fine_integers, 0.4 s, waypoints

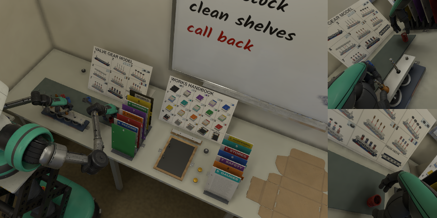R 538 -201 69, 0 1 -100, 97 -23 0, 47, tips 15 16 125, 24 78 125, 6 78 125, -10 40 66, -21 39 59. L 434 45 70, 0 -17 -99, -88 46 -8, 6, tips 18 -32 107, 19 -59 108, 7 -45 62, -10 -43 56, -22 -42 51. Base. Camera -273 -937 1576, 54 25 -80, 46 -89 3
53785,-20148,6917,-24578,-19480,-67,4676,1485,1620,12456,2375,7827,12535,634,7766,12542,-957,4048,6569,-2120,3905,5940,43429,4473,7019,15697,-26131,2211,550,1758,-3175,10650,1866,-5930,10803,658,-4520,6244,-999,-4316,5568,-2194,-4204,5110,0,0,0

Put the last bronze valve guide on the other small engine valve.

53791,-20141,6922,-24669,-19440,-165,4605,1484,1630,12452,2345,7704,12556,635,7668,12540,-962,4051,6577,-2098,3899,5938,44823,6977,12369,15689,-26137,2217,1995,1653,-2245,10712,1668,-7135,10815,659,-4392,7108,-994,-4068,6334,-2080,-3965,5646,3,32,-11
